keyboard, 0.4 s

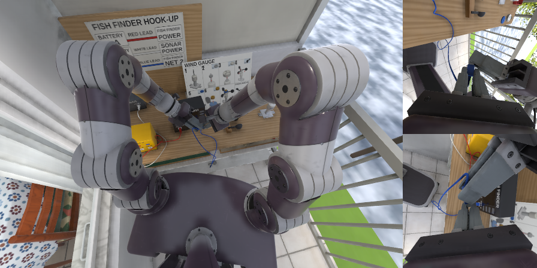R 18 574 368, -46 86 23, -46 -44 77, 7. L -15 552 345, 68 71 -15, 72 -69 1, 15. Base. Camera 805, 0 87 49, 100 0 0

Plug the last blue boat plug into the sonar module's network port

R> z17 L> d1 w1 x15
